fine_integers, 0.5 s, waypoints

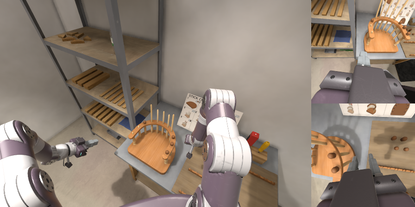R 430 -334 997, 39 -15 -91, -47 -88 -6, 34. L 510 224 1074, 50 -65 -57, -81 -59 -3, 0. Base. Camera 24 -17 1777, 71 -16 -69, -22 -98 0
42950,-33447,99664,29292,-7577,6582,3408,51042,22380,107406,22033,-11440,11701,0,0,0,0

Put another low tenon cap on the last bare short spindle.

35676,-47914,87612,26897,-11259,6080,3408,51049,22311,107413,22051,-11451,11694,37,-1,0,-2
